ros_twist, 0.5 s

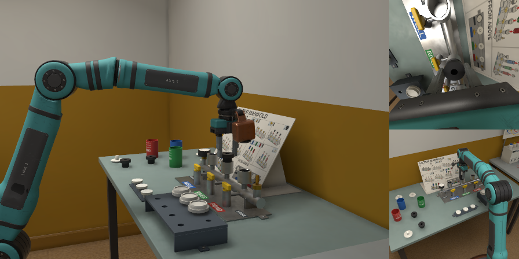R 806 -58 138, 0 0 -100, 99 12 0, 46. Camera 380 -1315 439, 24 96 -16, 97 -24 0

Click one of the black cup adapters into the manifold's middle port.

twist: {linear: {x: -0.001, y: 0.000, z: -0.025}, angular: {x: 0.00, y: 0.00, z: 0.00}}
gripper: {position: 0.036}
